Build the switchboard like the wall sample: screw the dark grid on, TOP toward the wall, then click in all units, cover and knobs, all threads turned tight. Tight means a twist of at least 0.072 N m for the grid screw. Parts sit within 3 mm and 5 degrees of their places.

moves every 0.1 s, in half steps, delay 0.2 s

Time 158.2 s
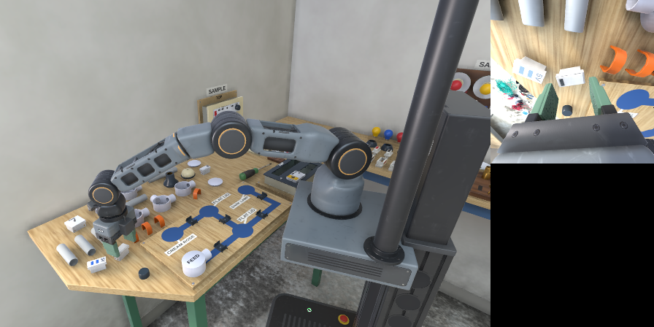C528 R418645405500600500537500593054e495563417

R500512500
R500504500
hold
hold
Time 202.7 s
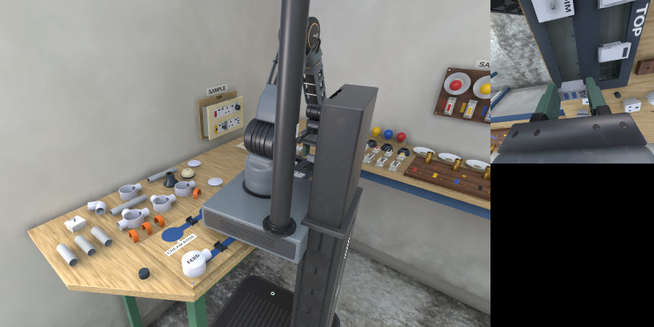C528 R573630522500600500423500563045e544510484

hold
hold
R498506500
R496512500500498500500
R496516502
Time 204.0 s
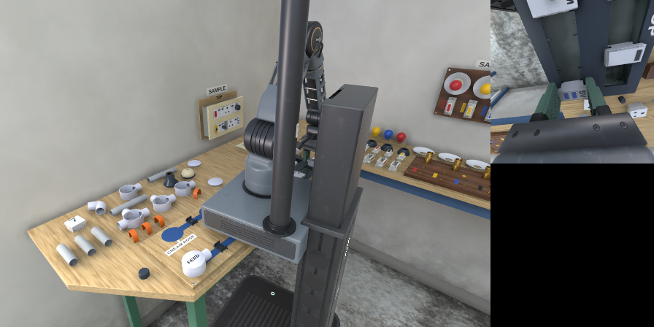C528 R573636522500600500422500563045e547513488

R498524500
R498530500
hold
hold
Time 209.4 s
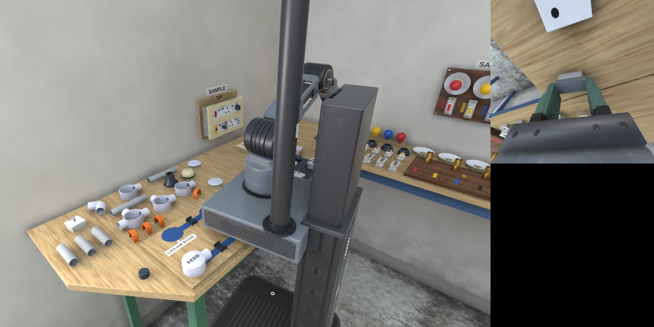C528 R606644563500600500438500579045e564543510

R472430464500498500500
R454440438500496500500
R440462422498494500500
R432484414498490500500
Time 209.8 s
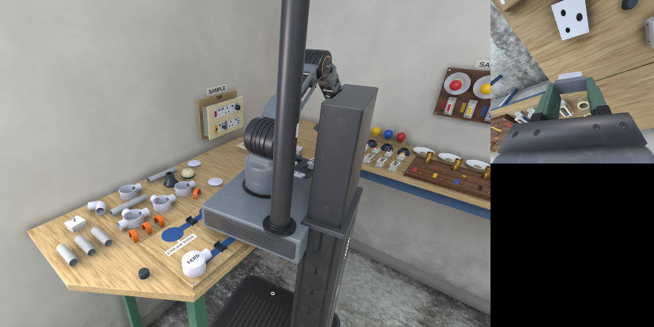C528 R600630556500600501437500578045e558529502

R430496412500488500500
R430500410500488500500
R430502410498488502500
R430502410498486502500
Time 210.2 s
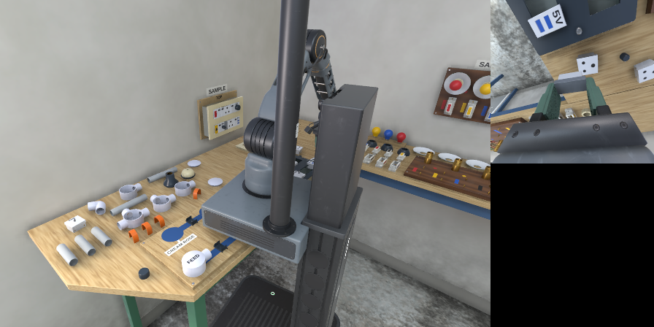C528 R585627537501600501431500573045e549515490

R430500410498486500500
R432500412500488500500
R440504424500492500500
R454506440498494500500
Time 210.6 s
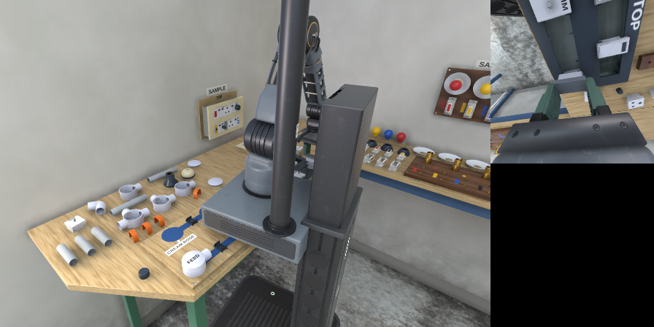C528 R569627517501600501424500565045e540507479

R470512462
R484518480
R494514492500500502500
hold
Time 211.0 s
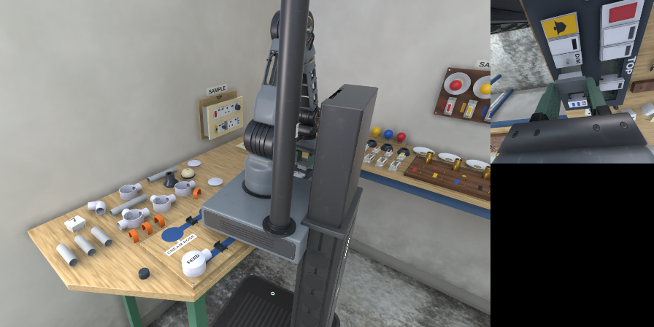C528 R561630508501600500422501563045e537505475

hold
R500500500
hold
R500508500
R500516502
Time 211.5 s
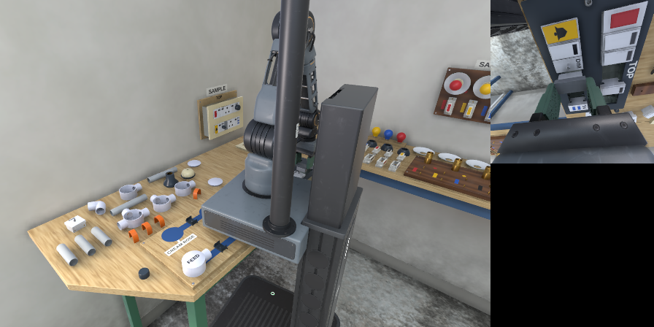C528 R561631507500600500422500563045e537506476

R500518502
R500516500
R500510498
R500504500
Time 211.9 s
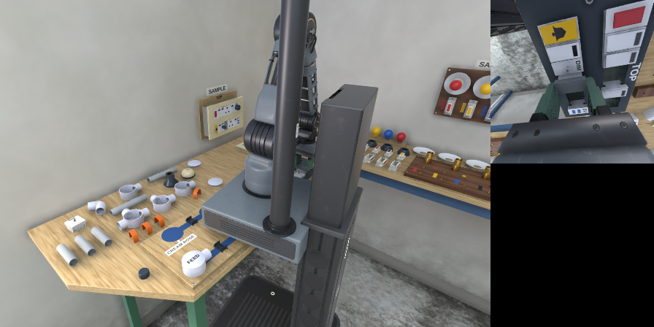C528 R561634507500600500422500563045e540507479

hold
hold
R500510500
R500520500
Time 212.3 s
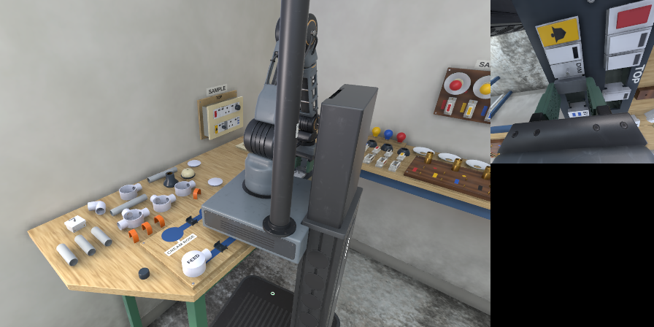C528 R561635507500600500423500563045e540507479

R500524500
R498524500
R498526500
R498532500
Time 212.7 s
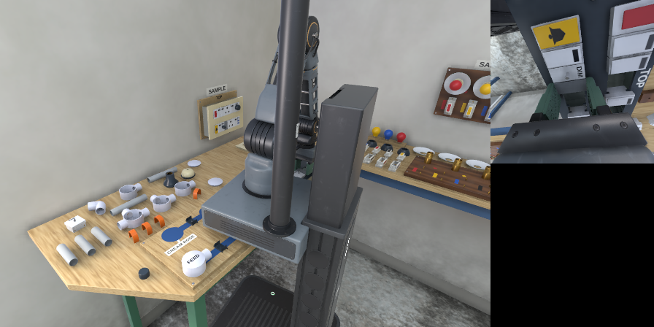C528 R562638507500600500422500563045e543509483

R498534500
R498530500
R498518500
R498508500500500500510
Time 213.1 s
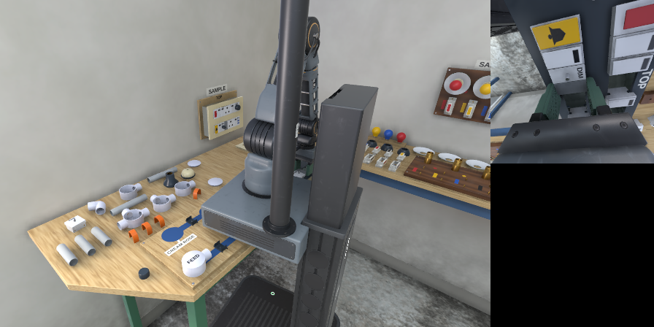C528 R562638507500600500422500563045e543510483

R498502500500500500509
R498496500
hold
hold
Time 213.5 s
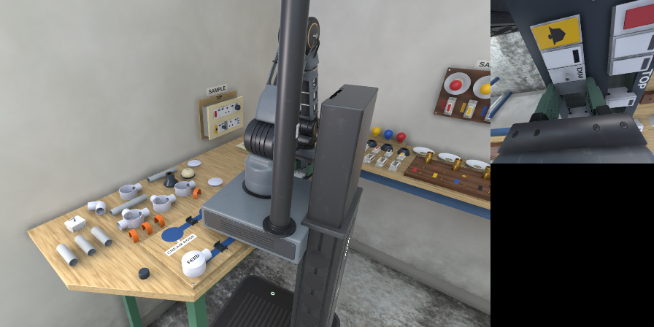C528 R562638507500600500422500563045e542509482

hold
hold
hold
hold
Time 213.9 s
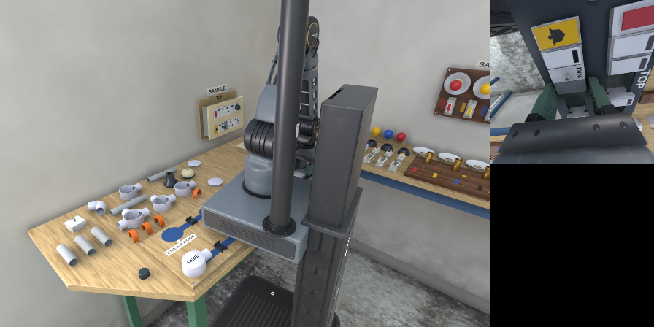C528 R561638507500600500422500563054e542509482

R498482500
R494464504
R468468520
R438482538500498500500
R410494546
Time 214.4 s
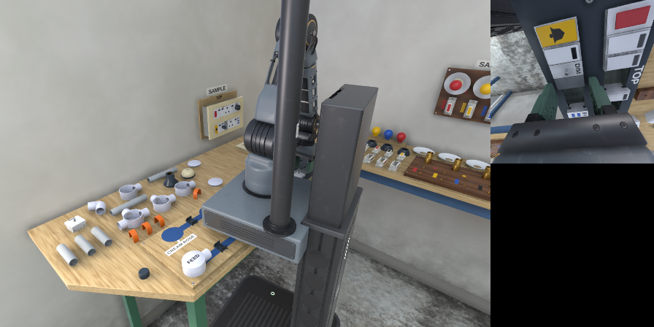C528 R560633508500600500423500563054e537506478

R392498544502498500500
R382500536
R378502526500498502500
R374502512500498502500
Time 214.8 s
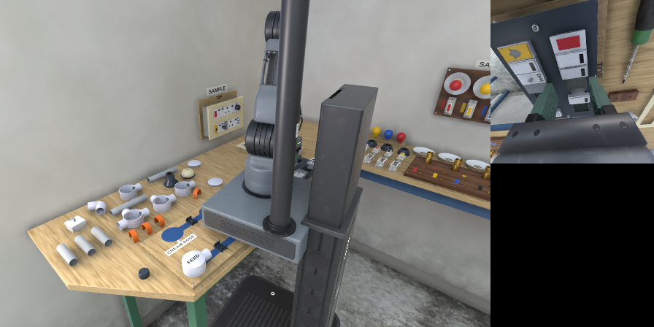C528 R540631518501600500422501562054e527506481

R374500500500498502500
R376500486500498502500
R378502474500498502500
R380502460500496502500
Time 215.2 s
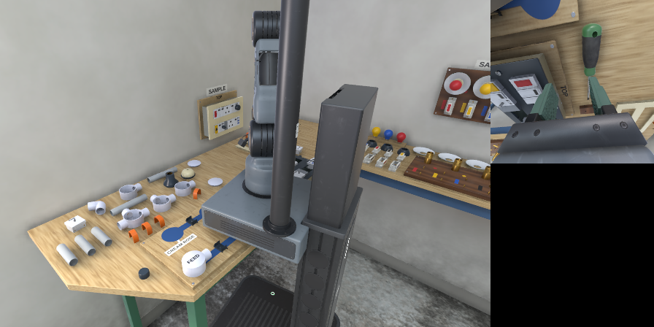C528 R512631520501600500421501561054e516506481

R384500450
R388500440500498502500
R392500436500498502500
R394502434500498502500
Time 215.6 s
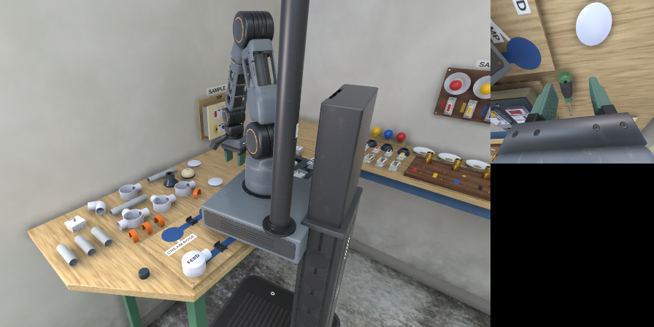C528 R487631511501600500420501559054e505506477

R394502432500496502500
R392500432
R392500432498498502500
R394500432498498502500
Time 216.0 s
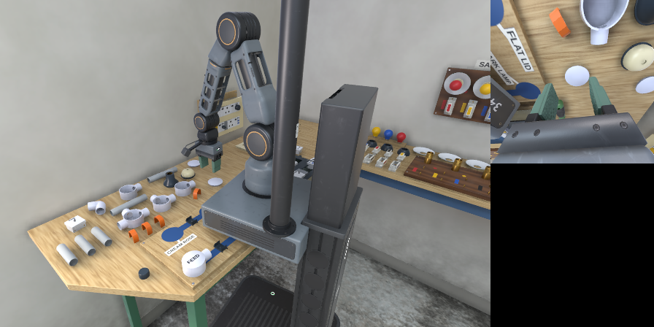C528 R463631496501600501418501557054e495507471

R394500432498498502500
R394500432498496502500
R394502432
R394502434
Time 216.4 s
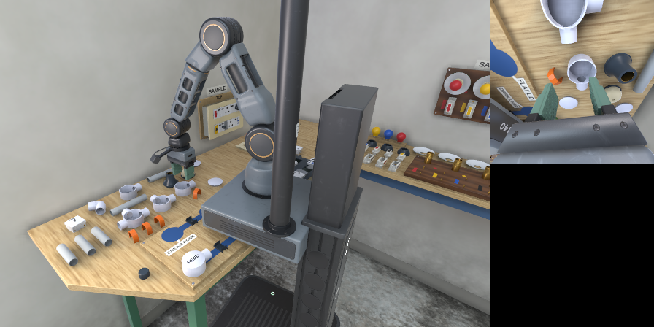C528 R440631482501600501417501556054e483512466

R392500434500498502500
R392500432500496502500
R394500432
R394502434498498502500
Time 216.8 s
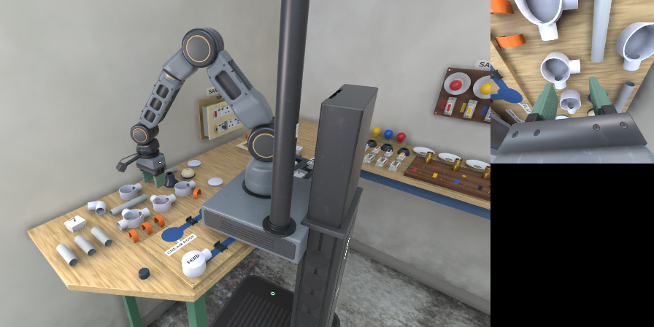C528 R420631469501600501416500555054e474517461

R394502434
R394500434500498500500
R394500434500498500500
R396502434500498502500
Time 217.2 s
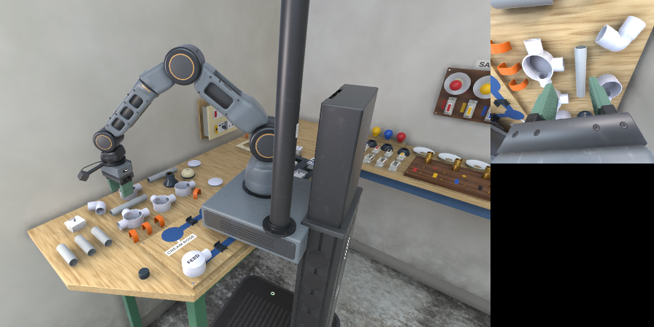C528 R393631453501600500415500553054e459532452

R400506438
R420520450
R444538466498498502500
R470544482
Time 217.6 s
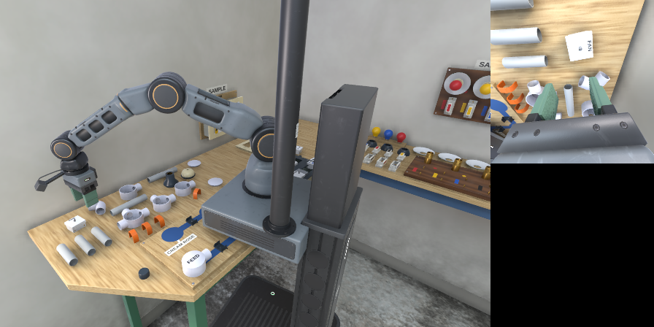C528 R371632439501600501415500552054e448552446

R488540494
R496524500
hold
hold
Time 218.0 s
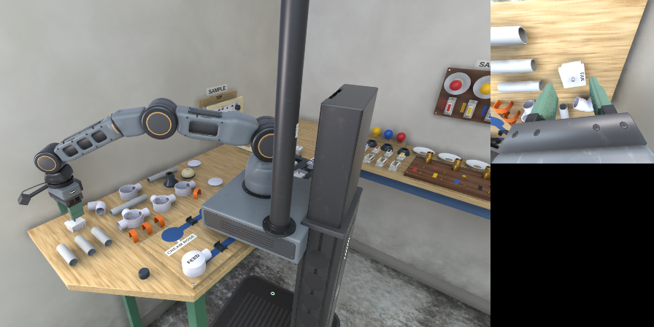C528 R366641436500600500414500551054e445562445

hold
R500512500
R500524500
R498528500
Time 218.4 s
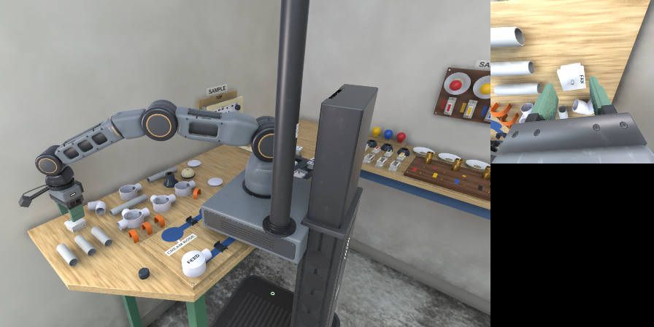C528 R366642436500600500414500551054e445563445

R498526500
R500520500
R500510500
R500504500
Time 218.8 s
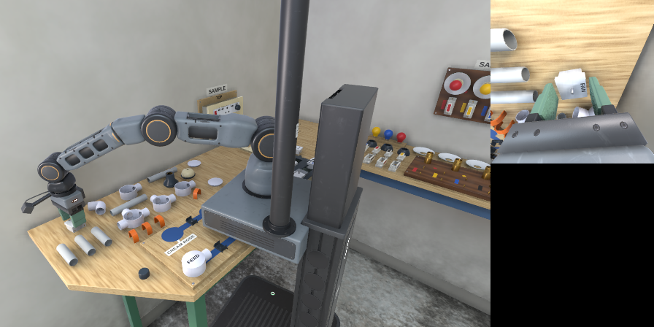C528 R366647436500600500414500551054e444566445

hold
hold
R500500502500500500478
hold
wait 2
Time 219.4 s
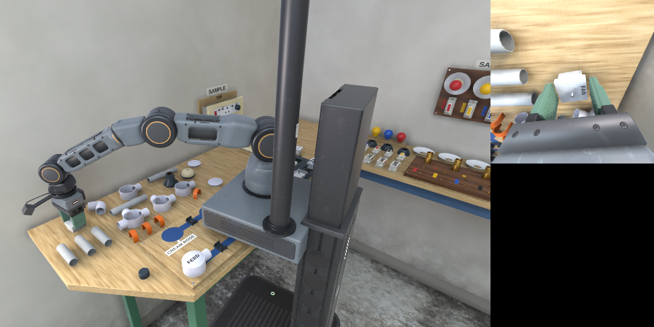C528 R365648436500600500414500551054e444567445

hold
hold
hold
hold
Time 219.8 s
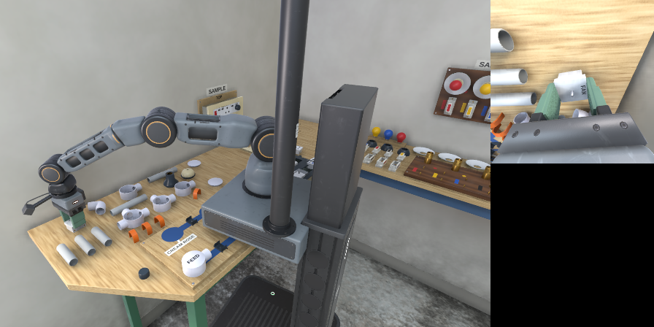C528 R365648436500600500414500551045e444567445

R500482500
R502460500
R506436504
R516424510
R542430528
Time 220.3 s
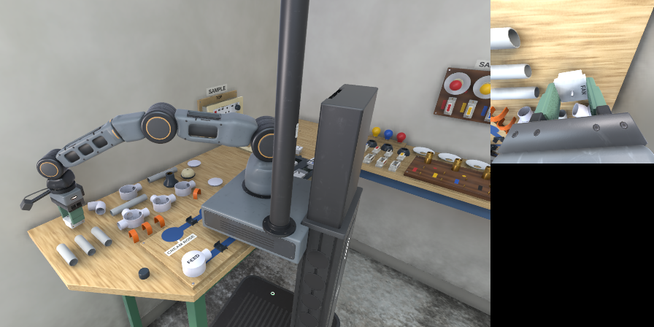C528 R366642436500600500414500551045e445564445

R570446548500502498500
R588466562
R598486568
R604498570502502498500
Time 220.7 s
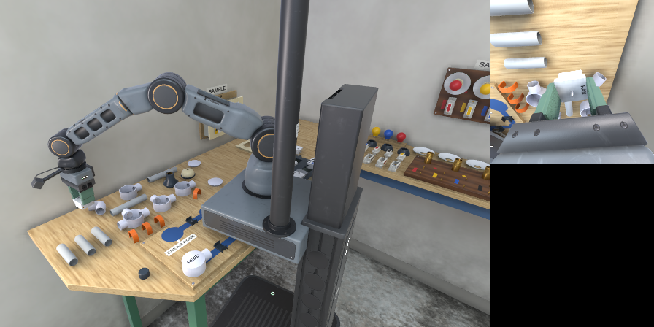C528 R377628444500600500415500552045e452544448

R604500570
R604500570500502500500
R604500572
R604500572500504498500
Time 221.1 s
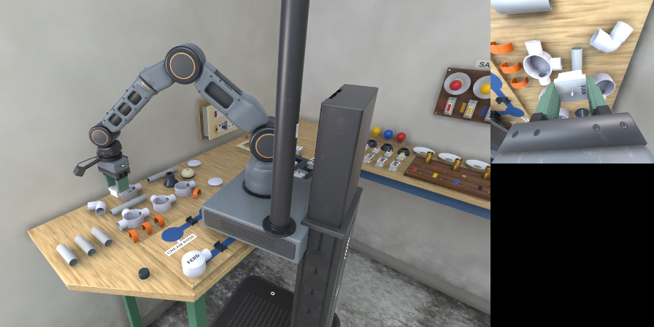C528 R400627459500600500415500553045e464526455

R602502572
R602502572
R604500572500502500500
R604500572502504500500
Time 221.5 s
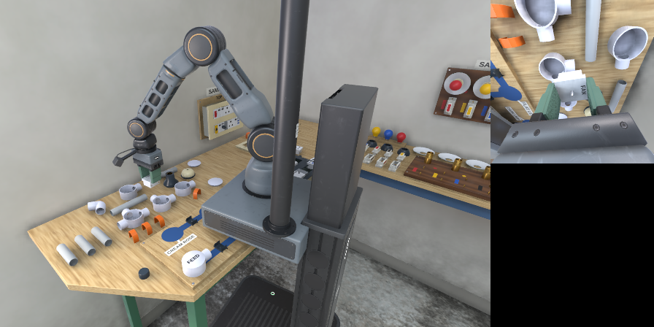C528 R426627476500600500416500555045e480513464

R602502572502504498500
R602502572
R602500572500502498500
R604500572
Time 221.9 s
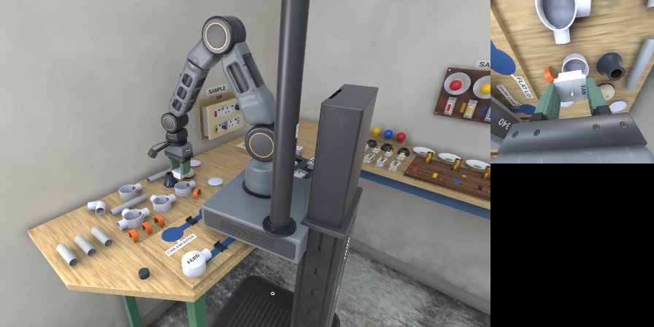C528 R449628491500600500418500557045e492508469

R604500572502502498500
R602500572502504498500
R604500572
R606502572500502498500
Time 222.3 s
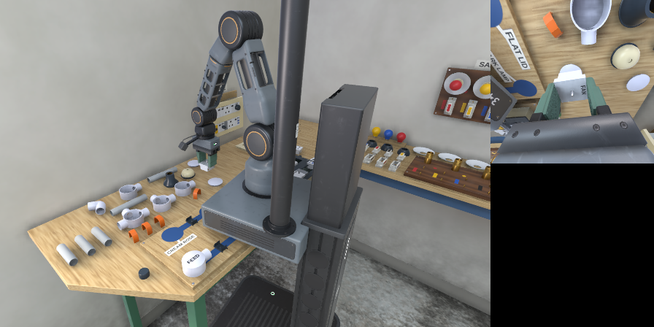C528 R472627506500600500419500558045e503506473

R608500568500504498500
R612500558
R616500548502502498500
R620500538502502498500
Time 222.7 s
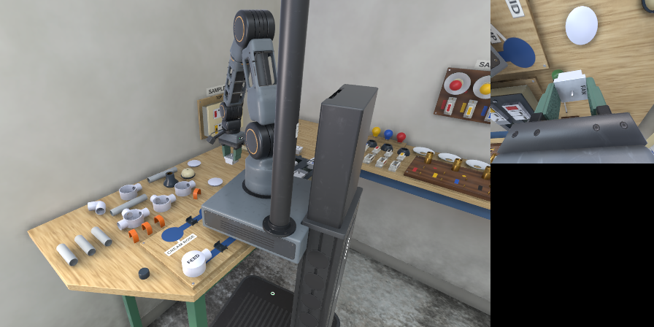C528 R496627520500600499420500560045e512505478

R624500532
R624500530500502498500
R624500528500504498500
R626500526
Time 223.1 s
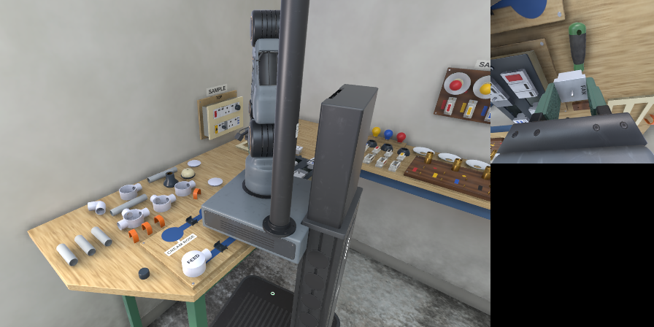C528 R519627526500600500421500561045e519505480

R624500526500502498500
R610502524
R592502520
R564510514
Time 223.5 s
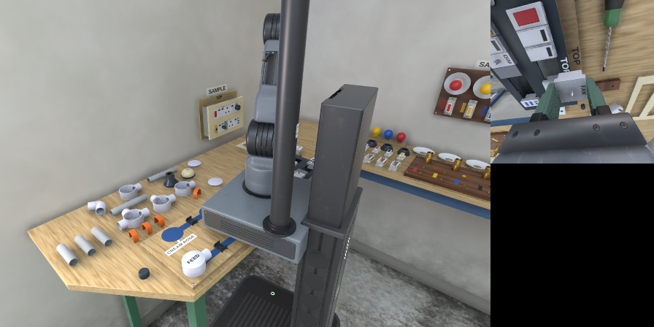C528 R548628531500600500422500563045e532508485

R540518510
R520516506
hold
hold
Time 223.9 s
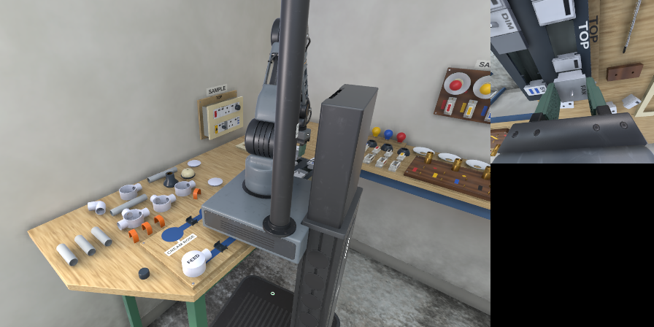C528 R558630533500600500422500563045e537511489

hold
R500508502500502500500
R502516500
R502518500
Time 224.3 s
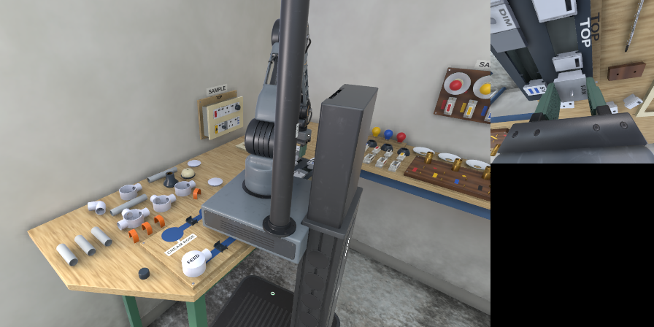C528 R558631533500600500422500563045e537511489

R500516500
R500510500
hold
hold
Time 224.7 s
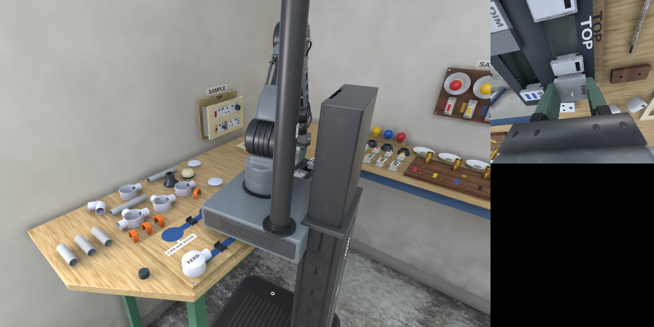C528 R558635533500600500423500563045e539513492

hold
R500510500
R500522500
R500526500
R498524500
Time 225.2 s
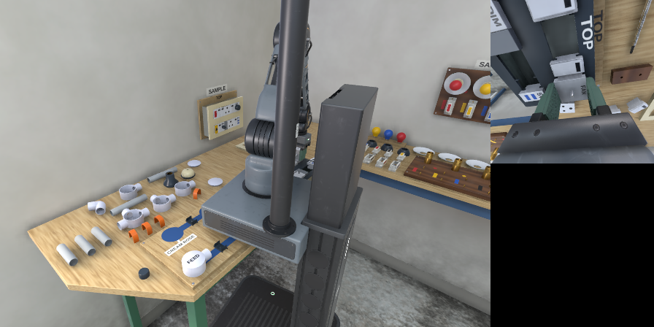C528 R558636533500600500423500563045e540514494

R500526500
R500532502
R500534502
R500532502
